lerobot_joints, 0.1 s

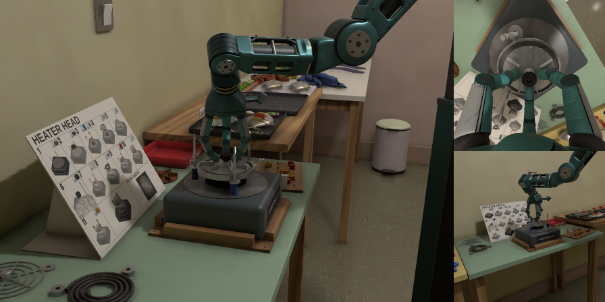R joints 19 35 58 -39 -101 -82, 500 -218 160, 0 1 -100, 54 84 0, 32, tips 0 -25 152, 20 12 153, -21 12 153. Torso joints 839. Base. Camera 1060 748 517, -48 -82 -30, -87 50 1
{"j1.pos": 19.3, "j2.pos": 34.5, "j3.pos": 58.4, "j4.pos": -39.2, "j5.pos": -101.2, "j6.pos": -81.7, "grip.pos": 22, "thumb_x.pos": 0.0, "thumb_y.pos": -25.1, "thumb_z.pos": 152.1, "index_x.pos": 20.4, "index_y.pos": 11.8, "index_z.pos": 153.0, "middle_x.pos": -20.8, "middle_y.pos": 12.0, "middle_z.pos": 152.6, "t1.pos": 839.4, "forward.pos": 0.0, "left.pos": 0.0, "turn_left.pos": 0.0}

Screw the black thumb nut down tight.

{"j1.pos": 19.2, "j2.pos": 27.4, "j3.pos": 71.1, "j4.pos": -38.7, "j5.pos": -88.6, "j6.pos": -105.3, "grip.pos": 23, "thumb_x.pos": 0.0, "thumb_y.pos": -24.3, "thumb_z.pos": 152.1, "index_x.pos": 21.5, "index_y.pos": 12.5, "index_z.pos": 153.0, "middle_x.pos": -21.8, "middle_y.pos": 12.7, "middle_z.pos": 152.5, "t1.pos": 839.4, "forward.pos": 0.2, "left.pos": 0.0, "turn_left.pos": 0.0}
